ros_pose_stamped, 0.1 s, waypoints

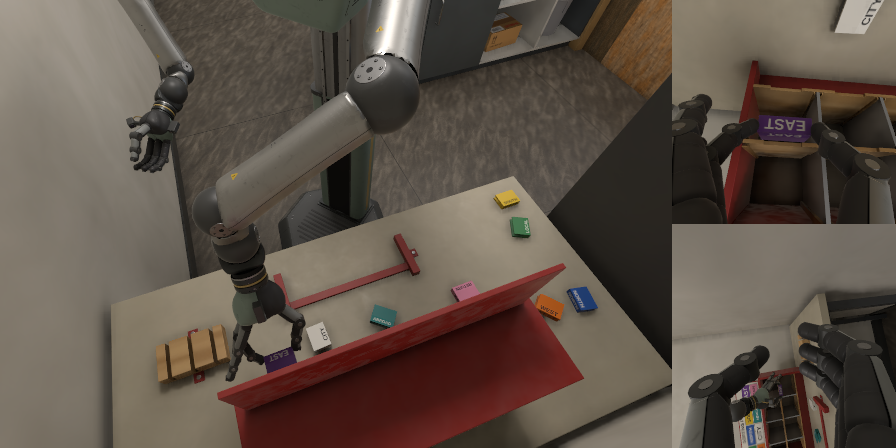R 500 -253 175, 93 33 -18, -16 -7 -98, 30, tips 0 -24 144, 23 23 146, 0 23 147, -23 23 147. L 698 335 170, 38 48 -79, -78 62 0, 51, tips 0 36 145, 23 -77 145, 0 -32 147, -23 -88 141. Base. Camera 764 523 858, -44 -30 -85, -52 85 -2
right_pose: {position: {x: 0.4999, y: -0.2528, z: 0.1754}, orientation: {x: -0.629, y: 0.439, z: -0.370, w: 0.524}}
right_gripper: {position: 0.0296}
right_thumb: {thumb_x: 0.0000, thumb_y: -0.0243, thumb_z: 0.1444}
right_index: {index_x: 0.0230, index_y: 0.0228, index_z: 0.1463}
right_middle: {middle_x: 0.0000, middle_y: 0.0230, middle_z: 0.1466}
right_ring: {ring_x: -0.0230, ring_y: 0.0228, ring_z: 0.1465}
left_pose: {position: {x: 0.6979, y: 0.3346, z: 0.1696}, orientation: {x: -0.412, y: 0.852, z: 0.140, w: 0.293}}
left_gripper: {position: 0.0509}
left_thumb: {thumb_x: 0.0000, thumb_y: 0.0362, thumb_z: 0.1447}
left_index: {index_x: 0.0230, index_y: -0.0774, index_z: 0.1454}
left_middle: {middle_x: 0.0000, middle_y: -0.0324, middle_z: 0.1465}
left_ring: {ring_x: -0.0230, ring_y: -0.0883, ring_z: 0.1405}
base: {forward: 0.0000, left: 0.0000, turn_left: 0.000}

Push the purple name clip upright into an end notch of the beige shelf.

right_pose: {position: {x: 0.4999, y: -0.2527, z: 0.1754}, orientation: {x: -0.628, y: 0.438, z: -0.372, w: 0.526}}
right_gripper: {position: 0.0301}
right_thumb: {thumb_x: 0.0000, thumb_y: -0.0246, thumb_z: 0.1446}
right_index: {index_x: 0.0230, index_y: 0.0231, index_z: 0.1464}
right_middle: {middle_x: 0.0000, middle_y: 0.0237, middle_z: 0.1468}
right_ring: {ring_x: -0.0230, ring_y: 0.0225, ring_z: 0.1464}
left_pose: {position: {x: 0.7104, y: 0.3503, z: 0.1729}, orientation: {x: -0.409, y: 0.854, z: 0.141, w: 0.290}}
left_gripper: {position: 0.0371}
left_thumb: {thumb_x: 0.0000, thumb_y: 0.0275, thumb_z: 0.1431}
left_index: {index_x: 0.0230, index_y: -0.0773, index_z: 0.1455}
left_middle: {middle_x: 0.0000, middle_y: -0.0175, middle_z: 0.1435}
left_ring: {ring_x: -0.0230, ring_y: -0.0888, ring_z: 0.1405}
base: {forward: -0.0005, left: -0.0002, turn_left: -0.001}
